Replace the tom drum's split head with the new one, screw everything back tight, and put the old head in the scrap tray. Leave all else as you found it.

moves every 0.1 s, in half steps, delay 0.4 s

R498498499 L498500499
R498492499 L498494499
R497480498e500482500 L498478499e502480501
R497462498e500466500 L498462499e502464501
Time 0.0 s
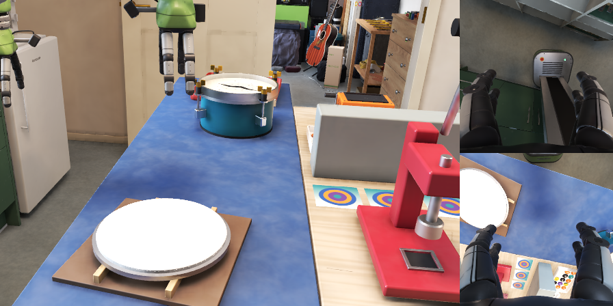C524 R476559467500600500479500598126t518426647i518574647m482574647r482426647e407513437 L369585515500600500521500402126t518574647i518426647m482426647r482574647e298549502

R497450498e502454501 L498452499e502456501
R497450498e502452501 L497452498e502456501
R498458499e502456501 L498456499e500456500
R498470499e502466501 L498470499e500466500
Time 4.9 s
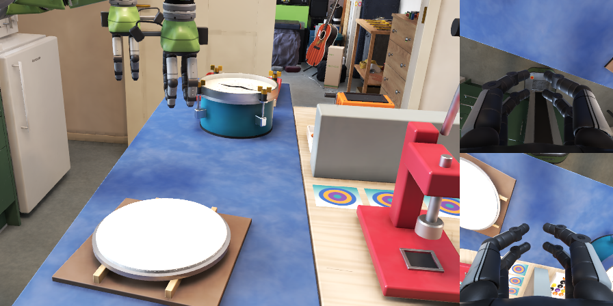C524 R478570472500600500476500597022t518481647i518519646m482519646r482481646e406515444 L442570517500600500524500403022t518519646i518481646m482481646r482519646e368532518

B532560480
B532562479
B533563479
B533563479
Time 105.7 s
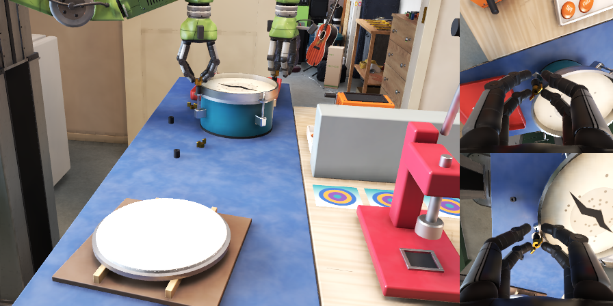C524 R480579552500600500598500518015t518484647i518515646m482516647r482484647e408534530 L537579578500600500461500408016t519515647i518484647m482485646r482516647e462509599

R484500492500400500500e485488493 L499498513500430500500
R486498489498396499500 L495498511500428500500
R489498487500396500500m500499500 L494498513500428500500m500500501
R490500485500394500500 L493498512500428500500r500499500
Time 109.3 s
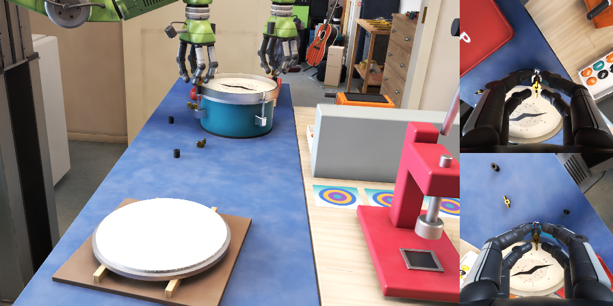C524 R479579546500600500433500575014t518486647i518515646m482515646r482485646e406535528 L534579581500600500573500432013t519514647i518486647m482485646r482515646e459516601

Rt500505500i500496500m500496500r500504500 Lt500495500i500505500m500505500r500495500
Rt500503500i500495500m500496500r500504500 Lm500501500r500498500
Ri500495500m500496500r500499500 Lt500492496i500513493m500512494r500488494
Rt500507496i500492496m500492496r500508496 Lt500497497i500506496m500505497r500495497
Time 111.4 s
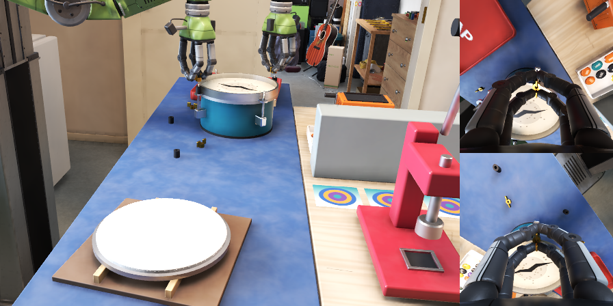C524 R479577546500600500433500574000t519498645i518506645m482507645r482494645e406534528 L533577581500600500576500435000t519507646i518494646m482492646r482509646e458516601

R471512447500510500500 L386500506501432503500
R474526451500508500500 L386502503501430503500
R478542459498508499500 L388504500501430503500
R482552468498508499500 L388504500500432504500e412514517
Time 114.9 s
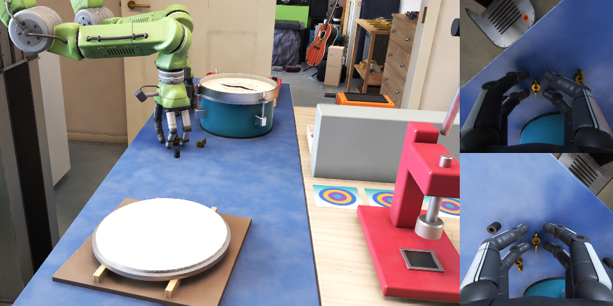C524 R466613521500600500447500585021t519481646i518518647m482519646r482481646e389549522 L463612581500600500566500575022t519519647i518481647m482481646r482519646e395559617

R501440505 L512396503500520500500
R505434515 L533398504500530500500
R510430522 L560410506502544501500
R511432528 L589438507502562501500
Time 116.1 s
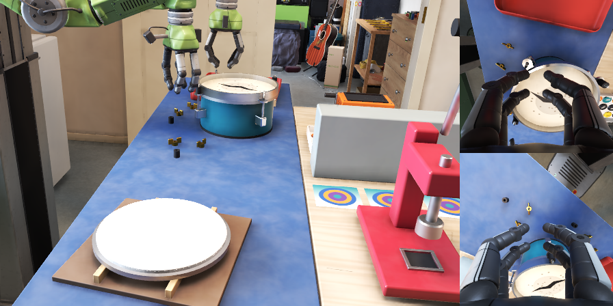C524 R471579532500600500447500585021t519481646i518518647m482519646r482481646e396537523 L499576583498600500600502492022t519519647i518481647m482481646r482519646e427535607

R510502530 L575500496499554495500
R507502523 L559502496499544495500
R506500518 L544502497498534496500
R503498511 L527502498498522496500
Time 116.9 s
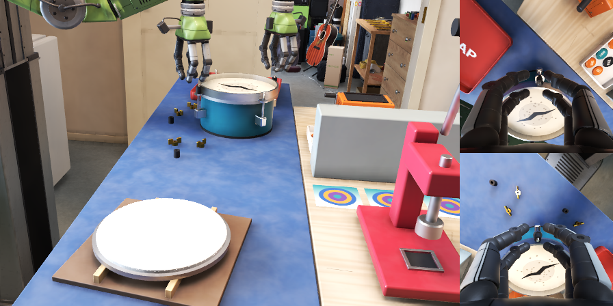C524 R477577544500600500447500585021t519481646i518518647m482519646r482481646e404535527 L535577583499600500557501418022t519519647i518481647m482481646r482519646e460513602

R497498501
hold
hold
hold
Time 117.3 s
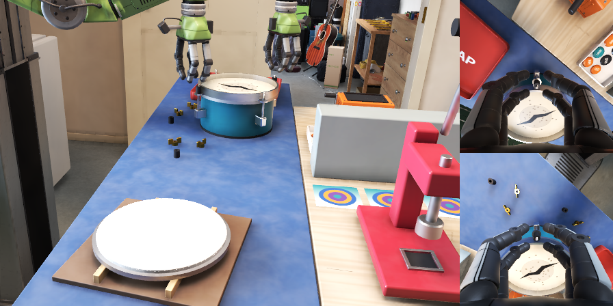C524 R477577545500600500447500585021t519481646i518518647m482519646r482481646e404536527 L537577583500600500553500415022t519519647i518481647m482481646r482519646e462510602

hold
L495498501
hold
hold
Le508472498
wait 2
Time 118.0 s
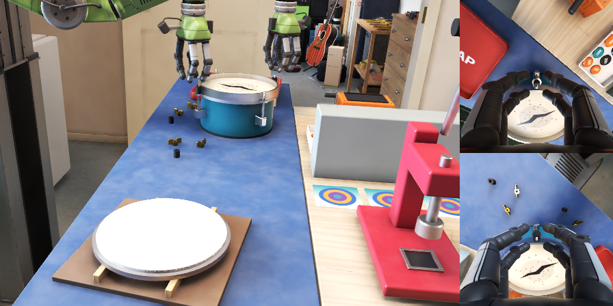C524 R477577545500600500447500585021t519481646i518518647m482519646r482481646e404536527 L537577583500600500554500416022t519519647i518481647m482481646r482519646e461511602

R497506501 L496506500
R497516501 L496516500
R498524499 L497524498e510484495
R496528500 L497526498
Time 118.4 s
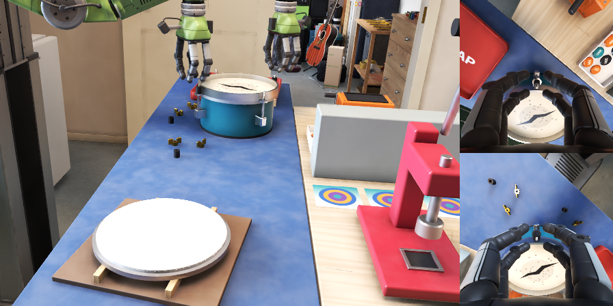C524 R477577545500600500447500585021t519481646i518518647m482519646r482481646e404536527 L537577583500600500554500416022t519519647i518481647m482481646r482519646e461510602

R496526500 L496524500500500500500
R497520501t500502500i500497500m500497500r500503500 L496520502t500496499i500503500m500502500r500498500
R497510501t500505500i500495500m500495500r500505500 L497510501t500494499i500505500m500505500r500496500
R497506501i500495500 L497504501i500505500
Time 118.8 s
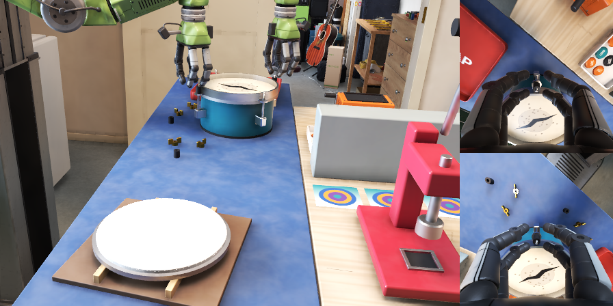C524 R477581544500600500447500585021t519481646i518518647m482519646r482481646e404537527 L537581582500600500554500416022t519519647i518481647m482481646r482519646e462509602

Rt500505500i500494500m500495500r500505500 Lt500496500i500505500m500505500r500496500
Rt500505500i500494500m500495500r500505500 Lt500496500i500505500m500505500r500496500
Rt500504500i500494500m500498500r500502500 Li500505500m500505500r500496500
Rt500505501i500494500m500500499r500500499 Lt500496500i500505500m500499500r500501500
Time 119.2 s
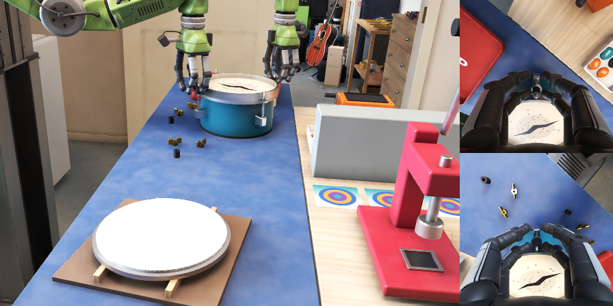C524 R477585544500600500447500585015t519485646i518515647m482516647r482484647e403540527 L537585582500600500554500416014t519514646i518484647m482484646r482517646e463509601

Rt500504500i500494499m500500499r500500499 Lt500496501i500505500m500499500
Rt500505500i500496500 Lt500496501i500505500
Rt500503498i500495497m500493498r500507498 Lt500498500i500502500m500502499r500499500
Ri500495497 Lt500496498i500506497m500508497r500492498
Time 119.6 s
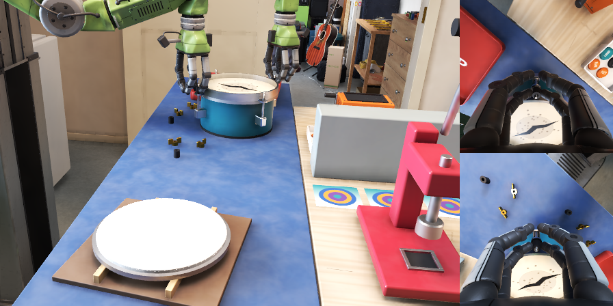C524 R477585545500600500447500585003t519490646i518509647m482514647r482486647e403540527 L537585582500600500554500416004t519510646i518490647m482487647r482515647e463509601

Rt500503498i500494497m500492498r500508498 L495498501i500507497m500509498
hold
Lm500507498
hold
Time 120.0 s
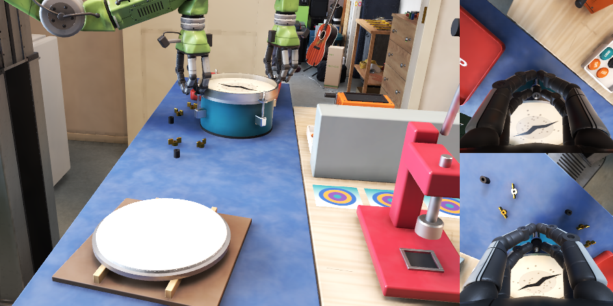C524 R477585544500600500447500585000t519493647i518506647m482514646r482486646e403540527 L537585582500600500554500416000t519507647i518493647m482486647r482515647e463509601

Li500505498
hold
R498494499 L497490501
R498488499i500495498 L497478501
R497476501 L491464499500498500500
R497464501t500503499 L482452496500492500500
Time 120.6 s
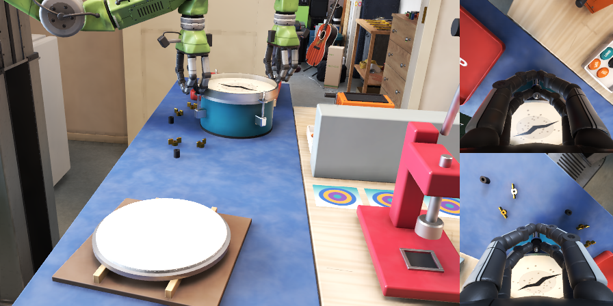C524 R477585544500600500447500585000t519493646i518505646m482513647r482487647e403540527 L537585582500600500554500416000t519506647i518494647m482488647r482514647e463509601

R495462490 L459462487500486500500t500497499
R491470473501498503500 L432482477500480500500i500504498
R488482455501496503500i500496498 L413496470502476501500
R484492441500496500500 L408500467501474503500t500498498
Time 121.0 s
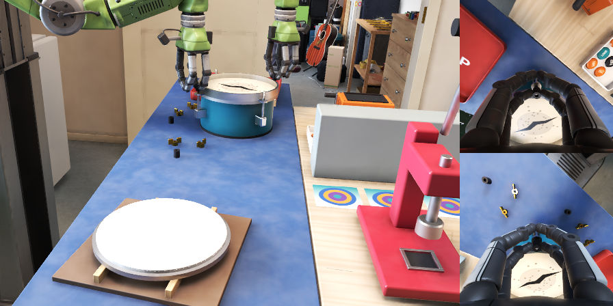C524 R477583544500600500447500585000t519493646i518505646m482513647r482487647e403539527 L537581582500600500554500416000t519506647i518494647m482488647r482514647e462509602

R485506437498496499500t500502498 L410500466501472503500
R485522440498496499500 L412502468501472503500
R488532443500494500500 L410502466501474503500
R487534445 L410502466501474503500
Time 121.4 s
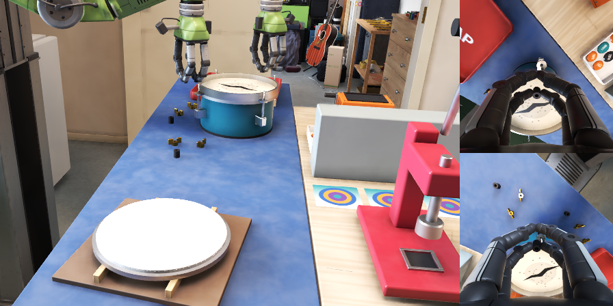C524 R476577539499600501446499584000t519493647i518506646m482513647r482487647e403535526 L525576578501600500565499424000t519507647i518494647m482488647r482514647e450518601

R487532445498496499500t500503499 L412500468501474503500
R485534444498496499500 L410500466501474503500
R485534444498496499500 L410502466499474502500
R484534446498496499500 L410502466499472502500
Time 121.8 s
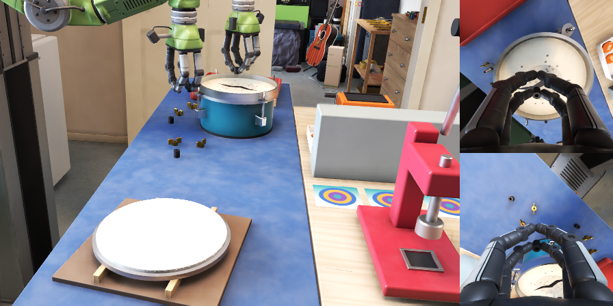C524 R473581526500600501443499582000t519492646i518505646m482513647r482487647e398537522 L506576570501600500579499439000t519507646i518494646m482488647r482514647e435526601

R486534447497496501500 L410506466501472503500
R487534445499496502500 L412512468501474503500
R487532445500496500500 L422530471501478503500
R487532445498496499500e494506494 L435554477501482503500e464532509
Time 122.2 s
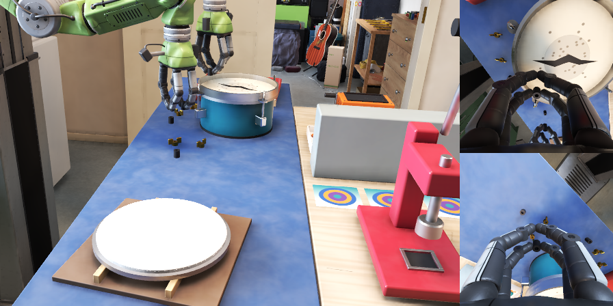C524 R470588513500600501440499580000t519492646i518505646m482513647r482487647e395540521 L487576563501600500589499455000t519507646i518494646m482488647r482514647e422532601

R487534445498496499500t500502499e497502493 L449570480499484502500e470536510
R487534445498496499500 L457578486499486502500
R489536453498496499500 L470582491499490502500
R491540464 L483586497498494499500
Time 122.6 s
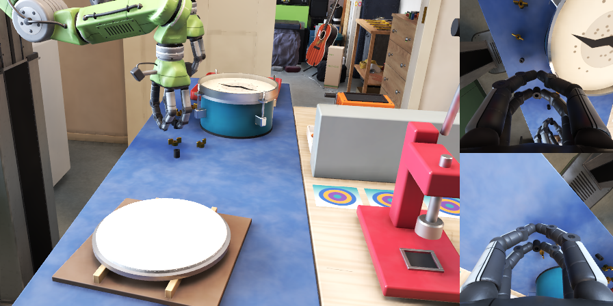C524 R468596501499600501438499578000t519493646i518505646m482513647r482487647e394542519 L469579556501600500596499473000t519507646i518494646m482488647r482514647e411537603

R494540480498498499500 L493578500498494499500
R495530492 L497564501
R497520501 L498546503
R498516503 L498530503
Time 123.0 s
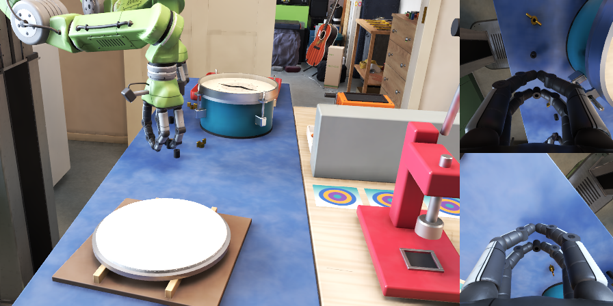C524 R465604489499600501435499576000t519492646i518505646m482513647r482487647e394544517 L460596552500600501598500482000t519507646i518494646m482488647r482514647e406545605

R499510502t500501499i500499499m500495498r500505498 L499516502t500499499i500501499m500505498r500495498
R497506501t500495500i500506500m500500499r500500499 L499508502t500505500i500494500m500500499r500499499
R497504501t500489501i500513501m500504500r500496500 L499504502t500511501i500488501m500495500r500503500
Rt500489501i500514501m500505500r500495500 Lt500512501i500487501m500494500r500505500
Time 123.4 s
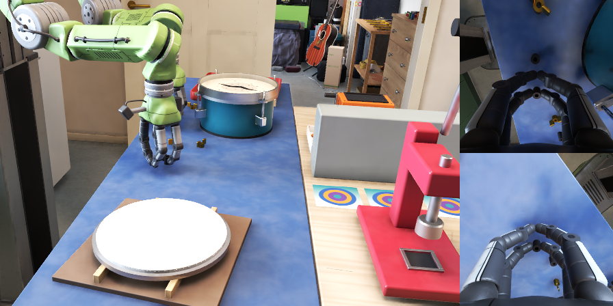C524 R465611486499600500435499576000t519492646i518505646m482513647r482487647e394546517 L460610552500600500599500485000t519507646i518494646m482488647r482514647e404550605

Rm500505500r500495500 Lm500493500
Ri500504500r500497500 Lt500503500m500496500
Lm500499500r500501500
Lt500499500i500500499
